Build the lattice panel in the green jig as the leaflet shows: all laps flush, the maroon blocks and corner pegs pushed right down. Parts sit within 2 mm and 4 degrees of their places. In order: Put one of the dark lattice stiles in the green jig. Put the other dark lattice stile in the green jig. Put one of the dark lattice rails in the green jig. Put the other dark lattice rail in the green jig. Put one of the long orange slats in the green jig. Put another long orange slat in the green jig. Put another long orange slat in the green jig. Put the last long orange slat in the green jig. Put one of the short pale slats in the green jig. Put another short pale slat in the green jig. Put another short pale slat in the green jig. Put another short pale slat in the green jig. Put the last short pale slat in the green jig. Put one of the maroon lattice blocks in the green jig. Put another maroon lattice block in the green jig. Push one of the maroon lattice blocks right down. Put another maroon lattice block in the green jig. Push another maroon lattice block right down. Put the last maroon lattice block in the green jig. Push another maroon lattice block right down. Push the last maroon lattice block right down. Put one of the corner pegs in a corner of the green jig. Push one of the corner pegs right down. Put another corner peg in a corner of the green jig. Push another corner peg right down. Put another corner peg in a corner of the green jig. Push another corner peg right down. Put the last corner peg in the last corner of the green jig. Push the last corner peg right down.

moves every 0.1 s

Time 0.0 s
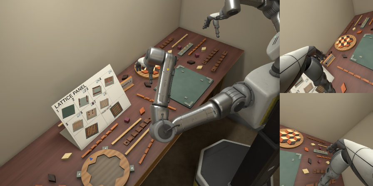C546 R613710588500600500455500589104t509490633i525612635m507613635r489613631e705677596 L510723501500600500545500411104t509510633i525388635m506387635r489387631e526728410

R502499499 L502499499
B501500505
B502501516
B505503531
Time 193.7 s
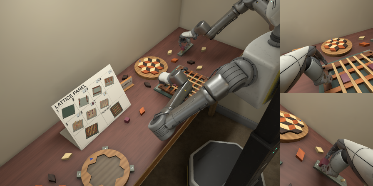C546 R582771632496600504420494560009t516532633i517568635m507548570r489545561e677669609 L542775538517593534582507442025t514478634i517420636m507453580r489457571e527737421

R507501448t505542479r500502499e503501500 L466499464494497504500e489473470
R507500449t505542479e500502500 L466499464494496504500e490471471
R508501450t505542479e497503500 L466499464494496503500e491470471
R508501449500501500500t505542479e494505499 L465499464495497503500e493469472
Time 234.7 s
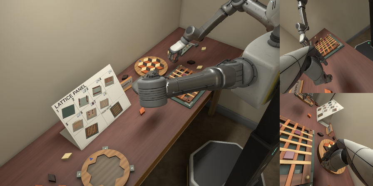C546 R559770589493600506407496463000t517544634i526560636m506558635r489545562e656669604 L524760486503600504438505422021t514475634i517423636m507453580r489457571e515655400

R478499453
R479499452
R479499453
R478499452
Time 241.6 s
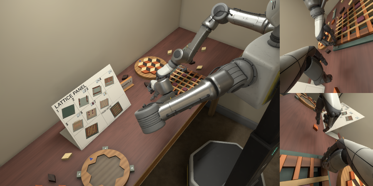C546 R536781543493600506407495463006t517540634i526563635m506562635r489545566e624677583 L518771508466594504503505400021t514475634i517423636m507453580r489457571e513694402

Rt498487501i500511500m500513501r500498507
Rm500507500
R501498500i499502500
R501496500
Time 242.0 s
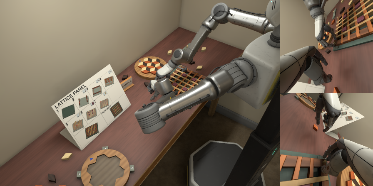C546 R536781543493600506407495463026t515530635i526572635m506572635r489543571e624677583 L518771508466594504503505400021t514475634i517423636m507453580r489457571e513694402

R502489500
R500483499
R491487494
R482496490
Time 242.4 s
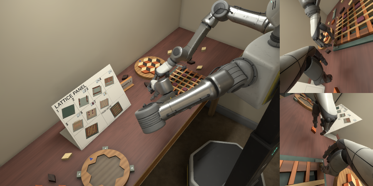C546 R533776541493600506407495463026t515530635i526571636m506572635r489543571e622673581 L518771508465594504503505400021t514475634i517423636m507453580r489457571e513694401

R486504492
R496507498
R502506501 L502499500
R504504502
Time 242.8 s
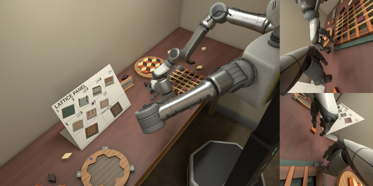C546 R531777540493600506407496463025t515531634i526571636m506572635r489543571e619674578 L518771507465594504503505400021t514475634i517423636m507453580r489457571e513694402

R505499506499501501500t500499500
R508494513499503501500
R514491524500507501500
R521491534500509500500
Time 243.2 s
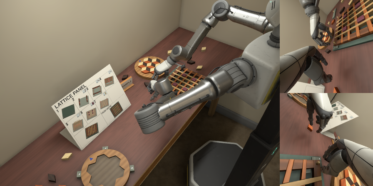C546 R535775548493600506405495470026t515530634i526571636m506572635r489543571e623673583 L518771508466594504503505400021t514475634i517423636m507453580r489457571e513694402

R526494541500511500500
R527497546500512500500e527495523
R527500547500512500500e527495521
R526500546500512500500e527497519
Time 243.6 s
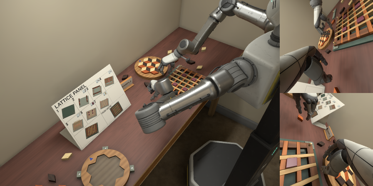C546 R546774568493600507401494487026t515530634i526571636m506572635r489543571e636670593 L518771508466594504503505400021t514475634i517423636m507453580r489457571e513694401

R527500546500512499500e528498518
R528499547500512499500e528498516
R528499547500512500500
R527499546501512500500
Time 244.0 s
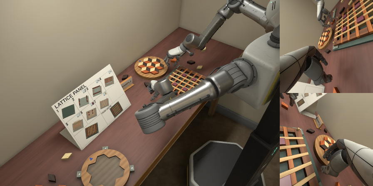C546 R558774589495600508400495505026t515530634i526571636m506572635r489543571e650670601 L518771508466594504503505400021t514475634i517423636m507453580r489457571e513694401

R526499546501512500500
R527500546500512500500
R527499547500512500500e523497508
R527499547500512500500
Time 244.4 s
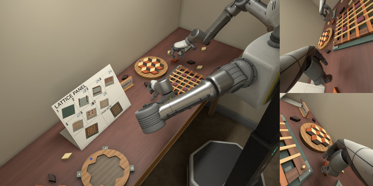C546 R569774609497600509403495523026t515530634i526571636m506572635r489543571e662670606 L518771508466594504503505400021t514475634i517423636m507453580r489457571e513694401

R527499546500512500500
R527499546501513500500
R527499547501513500500
R527499547500512500500
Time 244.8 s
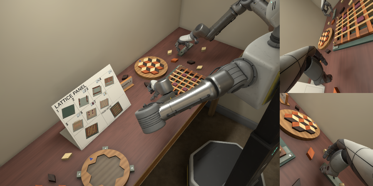C546 R580774630498600509409495542026t515530634i526571636m506572635r489543571e672670609 L518771508466594504503505400021t514475634i517423636m507453580r489457571e513694401

R527499547500512500500e510499502
R527500546501512500500
R525502542501511500500
R522505537501510500500
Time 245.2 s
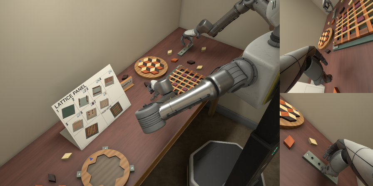C546 R591775650500600509418495557026t515530634i526571636m506572635r489543571e678670610 L518771508466594504503505400021t514475634i517423636m507453580r489457571e513694401

R516507527501508500500
R510509516500505500500
R505506507
hold
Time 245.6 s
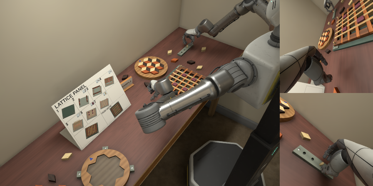C546 R595779656500600509421495562026t515530634i526571636m506572635r489543571e679674610 L518771508466594504503505400021t514475634i517423636m507453580r489457571e513694401

hold
hold
R500502499t500502500i500498500m500499500
R500506500t501505500i500495500m500496500
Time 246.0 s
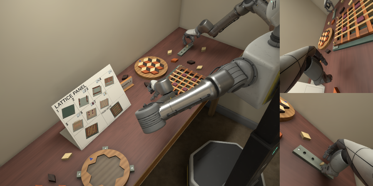C546 R595779656500600509421495562024t515530634i526570636m506572635r489543571e679675610 L518771508465594504503505400021t514475634i517423636m507453580r489457571e513694401

R500509500501500500500i500495500
R500509500t501505500i500494500m500496500
R501506500t501504500i500494500m500496500
R501503499t501504500i500494500m500496500
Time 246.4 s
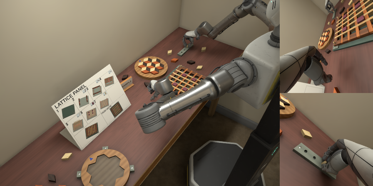C546 R594783657501600510421494561012t516537634i526563636m506566635r489543571e678678610 L518771508466594504503505400021t514475634i517423636m507453580r489457571e513694401

R501501499500500500500t501504500i500494500m500496500
Rt501504500i500494500m500496500
Rt501504500i500494499m500496500
Rt501504500m500496500
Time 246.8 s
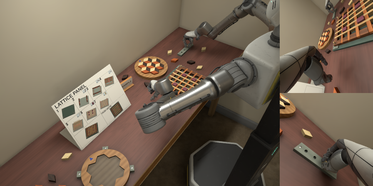C546 R594783656501600510421495561002t517541634i526556635m506562635r489543571e678679610 L518771508466594504503505400021t514475634i517423636m507453580r489457571e513694401

Rt500501500i500498500m500498500
Rt500503499i499498500m500499499r500500499
Rt501507497i499497499m500498498r500500497
Rt501507497
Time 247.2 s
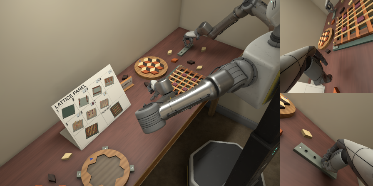C546 R594783656501600510421495561000t517543634i525554635m506562635r489543569e678679610 L518771508466594504503505400021t514475634i517423636m507453580r489457571e513694401

R501494499t500507498i499497499m500496499r500500497
R501488499t500505499m500495499r500500497
R501482500t500505499m500495498r500500497
R502478499t500505498r500500497
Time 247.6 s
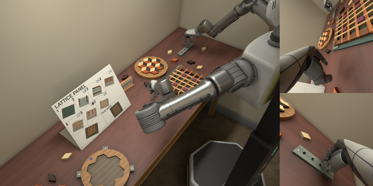C546 R594778656501599510421494561000t517543634i525553635m507561635r489543566e678675610 L518771508465594504503505400021t514475634i517423636m507453580r489457571e513694401

R501477493500498500500t500506498r500501497
R499479485500496500500t500506498e499478499
R498485472500492499500t500506498r500501498
R496492459499487499500t500506498r500501499
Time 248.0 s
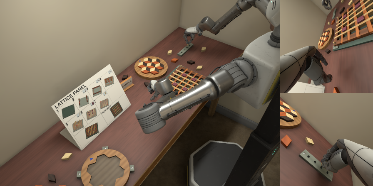C546 R593770647500599510416495554000t517543634i525553635m507561635r489544563e680666610 L518771508466594504503505400021t514475634i517423636m507453580r489457571e513694401

R496497451499485500500t500506498i500499499r500501499
R496499447499484500500t499506498r500501499
R495500445499483500500t499506499i500499500
R494500445499483500500t499506498
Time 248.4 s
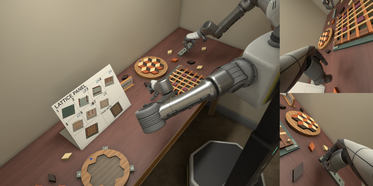C546 R591770624498599510405495532000t517543634i525554635m507561635r489546562e684665610 L518771508466594504503505400021t514475634i517423636m507453580r489457571e513694401

R495500444499482500500t499505498
R495500444499482500500t499505498e495500500
R495500445499483500500t499505498e489501499
R494500445499483500500t499506498e487501499
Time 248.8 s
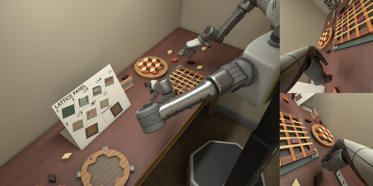C546 R588770600496599509400495507000t517543634i525553635m507561635r489546562e682665610 L518771508466594504503505400021t514475634i517423636m507453580r489457571e513694401

R494500445499483500500t499506498e486503499
R495499445499483500500t499506498e483502498
R495500445500483500500t499506498e479502497
R495499445500483500500t499506498e477503496
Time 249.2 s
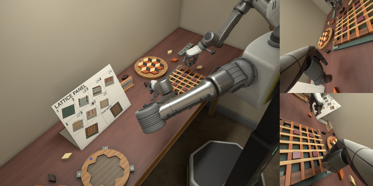C546 R585770576494599508402495481000t517543634i525553635m507561635r489546562e674665609 L518771508466594504503505400021t514475634i517423636m507453580r489457571e513694401

R495499445499483500500t499506498e473503494
R495499445499483500500t499506498e471503493
R495500445499483500500t499506498e468503491
R495500445499483500500t498506498
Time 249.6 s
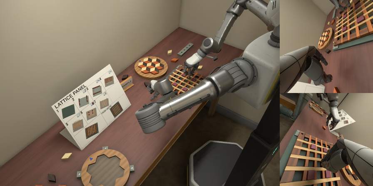C546 R582770552492600506410495456000t517543634i525553635m507561635r489546562e662666606 L518771508466594504503505400021t514475634i517423636m507453580r489457571e513694401

R495499446499483500500t498506498
R495498446499483500500t498505498i500500499
R496499445500483500500t498505498
R495499447500484500500t498506499
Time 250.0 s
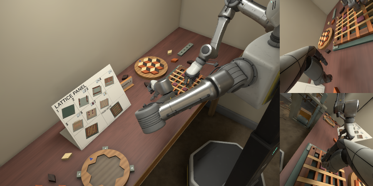C546 R580770528491600504424496435000t517543634i525553635m507561635r489546562e645666599 L518771508465594504503505400021t514475634i517423636m507453580r489457571e513694401

R495500450499485500500t498505498
R496503455499486501500t498505498i500499500
R498507468500490501500t498505498
R500510481500494500500t498505499
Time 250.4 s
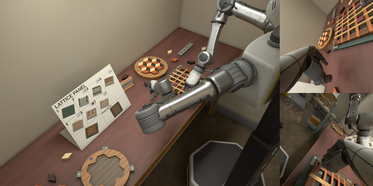C546 R578773511491600502437496422000t517543634i526553635m507561635r489546562e632669590 L518771507466594504503505400021t514475634i517423636m507453580r489457571e513694401

R501510492499497500500t498504499
R501507497t498503499i499500500r500500501
R501504500t498503499r500500502
Rt498504499
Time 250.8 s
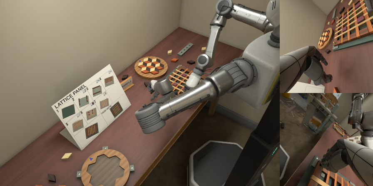C546 R577776510491600501438495421000t517542634i525554635m507561635r489545563e630673589 L518771508466594504503505400021t514475634i517423636m507453580r489457571e513694402

Rt498504499m500497499
Rt498504499
R502499500t498504499i500499500
R504500501t498504499
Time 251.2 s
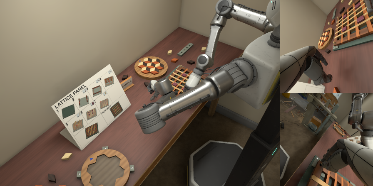C546 R578776510491600501438495421000t517542634i525554635m507561635r489546564e631673589 L518771508466594504503505400021t514475634i517423636m507453580r489457571e513694401

R505501501t498504499m500496499
R503502500t498505498m500496498
R500502500t498505498
R499503499t498505498
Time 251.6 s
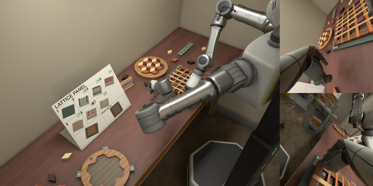C546 R578777510491600501438495421000t517542634i525554635m507561635r489546564e631674589 L518771508466594504503505400021t514475634i517423636m507453580r489457571e513694401

R499503499t497505498e495501496
R501502500t497505498r500500499e496501497
Rt497505498m499496498e500502500
R502500500t497505498
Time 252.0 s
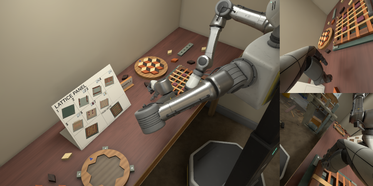C546 R578778510491600501438495421000t517542634i525554635m506561635r489546563e630674589 L518771508466594504503505400021t514475634i517423636m507453580r489457571e513694401

Rt497506499
Rt497506499
Rt497506499
Rt497506498
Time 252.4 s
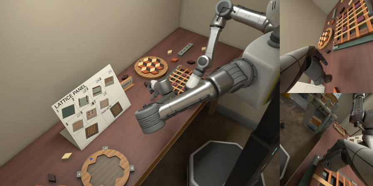C546 R578778510491600501438495421000t517543634i525554635m506561635r489546563e630675589 L518771508466594504503505400021t514475634i517423636m507453580r489457571e513694401

R501502499t497505498r500500499
R501504498t497505498
R501505499t497505498
R501505499t497505498
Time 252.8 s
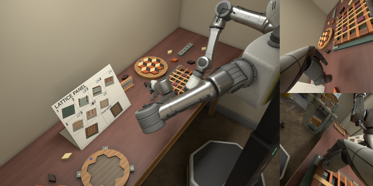C546 R578780509491600501438495421000t517543634i525554635m506561635r489545562e630677589 L518771508466594504503505400021t514475634i517423636m507453580r489457571e513694401

Rt497506498
Rt497506498
Rt497506498
Rt497505498
